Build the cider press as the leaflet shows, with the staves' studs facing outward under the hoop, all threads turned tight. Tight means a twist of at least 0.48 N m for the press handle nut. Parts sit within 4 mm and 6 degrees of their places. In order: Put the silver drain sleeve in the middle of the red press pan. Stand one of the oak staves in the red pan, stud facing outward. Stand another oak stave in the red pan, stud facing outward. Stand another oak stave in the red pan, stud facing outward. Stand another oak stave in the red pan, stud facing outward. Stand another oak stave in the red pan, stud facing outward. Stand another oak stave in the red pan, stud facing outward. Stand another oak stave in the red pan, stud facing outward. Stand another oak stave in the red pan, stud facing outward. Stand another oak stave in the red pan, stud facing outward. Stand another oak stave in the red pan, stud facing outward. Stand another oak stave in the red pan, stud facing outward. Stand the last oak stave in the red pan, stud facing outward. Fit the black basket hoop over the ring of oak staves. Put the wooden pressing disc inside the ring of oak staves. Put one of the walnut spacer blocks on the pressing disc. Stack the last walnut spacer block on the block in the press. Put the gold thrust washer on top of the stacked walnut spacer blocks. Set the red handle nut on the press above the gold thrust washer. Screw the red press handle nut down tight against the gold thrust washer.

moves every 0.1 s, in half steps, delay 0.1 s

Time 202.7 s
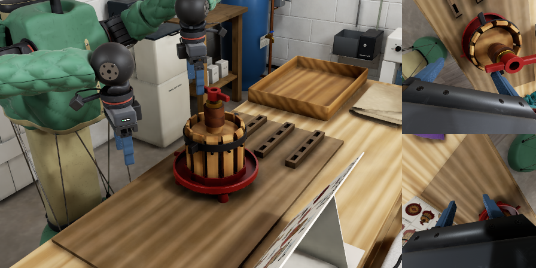C530 R453632462500600500459500591062e327588473 L493623540501600500522500402110e524558662

L591500508e518528503
L580500463502496501500e506526458
L553500426e492522419
L507500410e481514399
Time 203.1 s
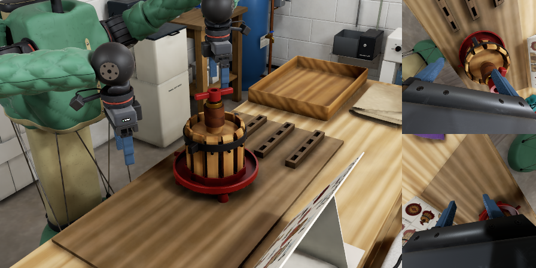C530 R453632462500600500459500591062e327588473 L510623539500600500523500403109e527562666

L462500416498498499500e473506400
L424498447498498499500
L405496489498498499500
L413496535498498499500
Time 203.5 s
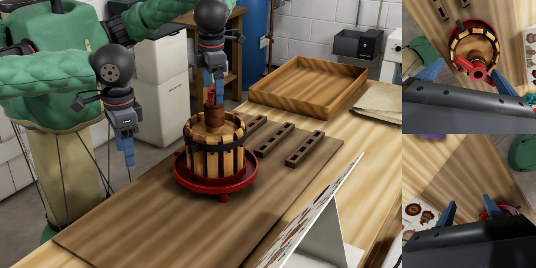C530 R453632461500600500459500591062e327589473 L501624525500600501525501403110e522562651

L437496575e506488535
L482498593499498502500
L525498593
L565500564502498501500
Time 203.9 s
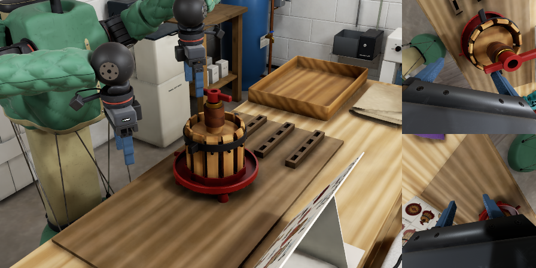C530 R453632462500600500459500591062e327588473 L492624539500600500526500404110e523558660

L590500526502498501500e521526523
L586500477e507522475
L566500438500496500500e496522434
L528500418e487518409
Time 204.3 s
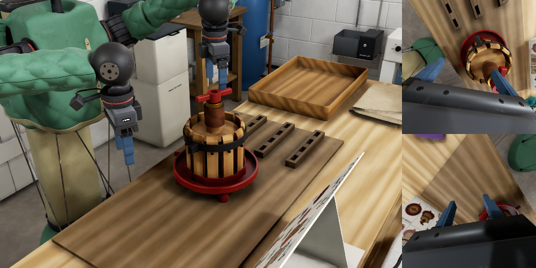C530 R453632462500600500459500591062e327589473 L509624538499600500528501404109e527562663

L492498421e479512407
L468498439e479508421
L460498459498498499460e480506438
L472496473498494499500e487506452
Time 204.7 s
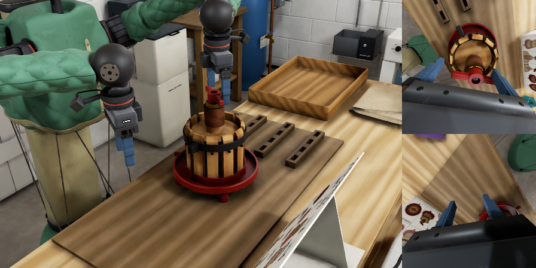C530 R453632461500600500459500591062e327588473 L507625525500600501529501404110e523562652

L492494477498490499500
L503496484500492500500
L502498494500496500500
hold
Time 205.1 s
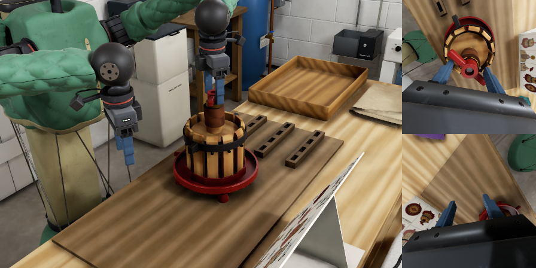C530 R453632462500600500459500591062e327588473 L505625520500600501534501406069e521562646

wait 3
L499496504
hold
hold
L499496504500502500500
L499496504500512500500
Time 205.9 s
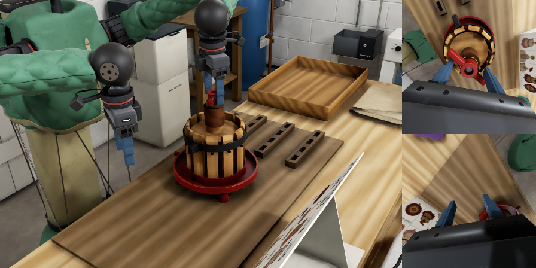C530 R453632461500600500459500591062e327588473 L504625520500600500534500406069e521562646

L499498504500524500500
L499498502500530500500
L499498502500530500500
L499498504500530500500e503520482
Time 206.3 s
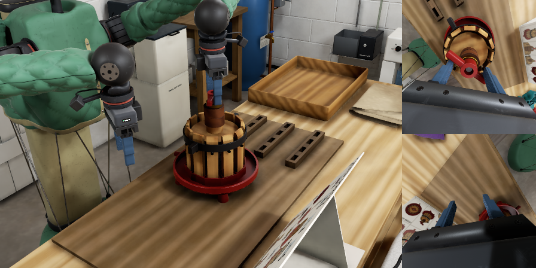C530 R453632462500600500459500591062e327588473 L505624520500600501518501402069e522563646

L497498503500530500500
L497498503500524500500
L499496504500518500500
L499496504500514500500
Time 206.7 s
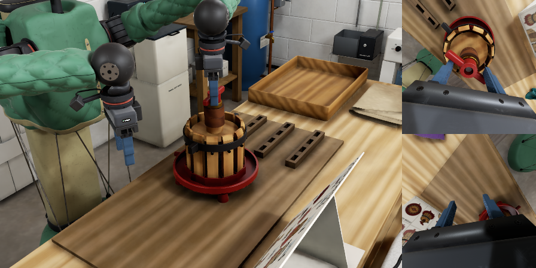C530 R453632461500600500459500591062e327588473 L504625520500600501499501400070e523565646

L499496504500514500500
L499498504500514500500
L499498504500514500500
L499498504499516502500e500512485
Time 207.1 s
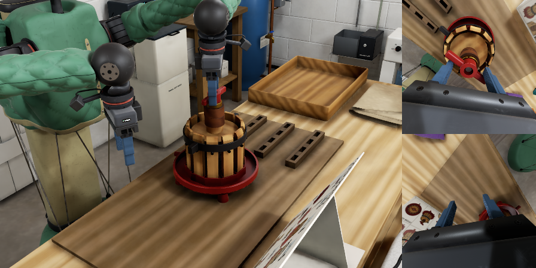C530 R453632462500600500459500591062e327588473 L505625520500600501489501401070e523566646

L499498504499516502500
L499498504500514500500
L499496504500514500500
L499496504500516500500
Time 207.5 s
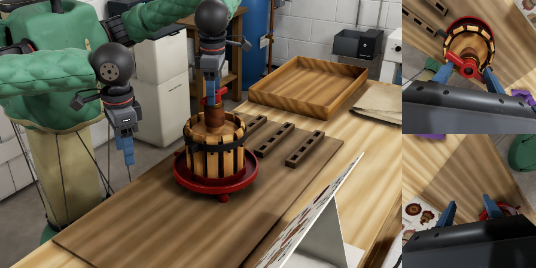C530 R453632462500600500459500591062e327588473 L504625520500600500478500403070e523567646

L499496504500516500500
L499496504500512500500
L499496504500508500500
L499496504500506500500
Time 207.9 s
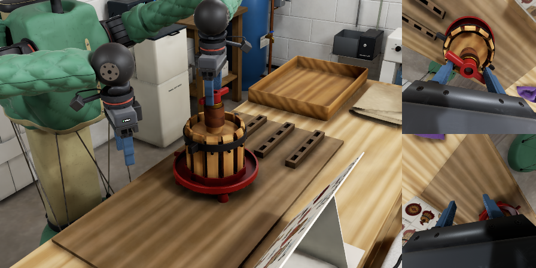C530 R453632462500600500459500591062e327588473 L504625520500600500471500404070e524568646

L499496504500508500500
L499498504500500500500
hold
hold
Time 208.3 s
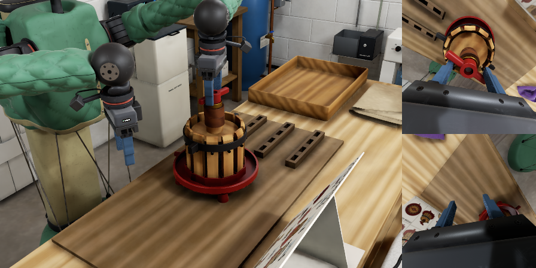C530 R453632462500600500459500591062e327588473 L504625520500600500471501404069e524568646

hold
hold
L501478504500500500540
L501456504
L500420506e484480489
